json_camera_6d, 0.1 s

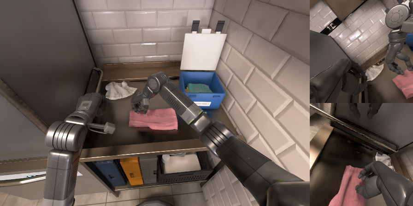R -70 44 702, 10 71 70, -94 -17 30, 20, tips 15 29 124, 21 64 125, 4 65 125, -13 65 122, -28 67 109. L -213 15 558, -1 17 99, 1 99 -17, 18, tips 15 -30 124, 21 -63 125, 4 -63 125, -13 -63 122, -28 -66 109. Base. Head -6 46. Camera 1476, 0 -70 -72
{"right": {"position": [-0.070, 0.044, 0.702], "rotation": [-0.332, 0.683, -0.651, -0.938, -0.168, 0.302], "gripper": 0.020, "thumb": [0.015, 0.029, 0.124], "index": [0.021, 0.064, 0.125], "middle": [0.004, 0.065, 0.125], "ring": [-0.013, 0.065, 0.122], "little": [-0.028, 0.067, 0.109]}, "left": {"position": [-0.213, 0.015, 0.558], "rotation": [1.000, -0.005, 0.007, 0.006, 0.986, -0.168], "gripper": 0.018, "thumb": [0.015, -0.030, 0.124], "index": [0.021, -0.063, 0.125], "middle": [0.004, -0.063, 0.125], "ring": [-0.013, -0.063, 0.122], "little": [-0.028, -0.066, 0.109]}, "base": [0.000, 0.000, 0.000], "head": [-0.098, 0.798]}

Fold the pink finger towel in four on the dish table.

{"right": {"position": [-0.049, 0.045, 0.699], "rotation": [-0.452, 0.646, -0.615, -0.889, -0.268, 0.372], "gripper": 0.020, "thumb": [0.015, 0.029, 0.124], "index": [0.021, 0.064, 0.125], "middle": [0.004, 0.064, 0.125], "ring": [-0.013, 0.065, 0.122], "little": [-0.027, 0.066, 0.109]}, "left": {"position": [-0.206, 0.019, 0.570], "rotation": [1.000, -0.005, 0.007, 0.006, 0.975, -0.221], "gripper": 0.018, "thumb": [0.015, -0.030, 0.125], "index": [0.021, -0.063, 0.125], "middle": [0.004, -0.063, 0.125], "ring": [-0.012, -0.063, 0.122], "little": [-0.028, -0.066, 0.109]}, "base": [0.000, 0.000, 0.000], "head": [-0.097, 0.799]}
